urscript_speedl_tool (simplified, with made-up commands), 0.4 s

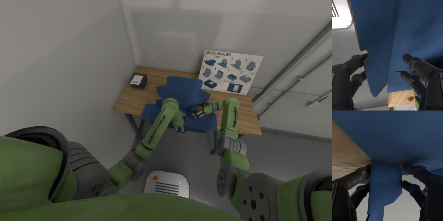R 190 678 466, -82 53 20, -21 5 -98, 48, tips 18 -30 147, 18 34 144, -18 33 147, -18 -32 147. L 109 660 333, 36 93 10, 14 -16 98, 51, tips 18 34 146, 18 -33 147, -18 -41 147, -18 34 147. Base. Head 8 56. Camera 1579, 0 83 56, 100 0 0

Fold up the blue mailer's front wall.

right: speedl(in_tool([0.001, -0.002, 0.000, 0.00, 0.00, 0.00]), a=5)
right: rq_move(186)
right: set_thumb([0.000, -0.002, 0.000])
right: set_index([0.000, 0.003, 0.000])
right: set_middle([0.000, 0.000, 0.000])
right: set_ring([0.000, 0.000, 0.000])
left: speedl(in_tool([-0.013, 0.147, -0.017, 0.28, -0.18, -0.01]), a=5)
left: rq_move(171)
left: set_thumb([0.000, 0.000, 0.000])
left: set_index([0.000, 0.000, 0.000])
left: set_middle([0.000, 0.014, -0.002])
left: set_ring([0.000, 0.000, 0.000])
set_base([0.000, 0.000, 0.000])
set_head([0.00, 0.00])
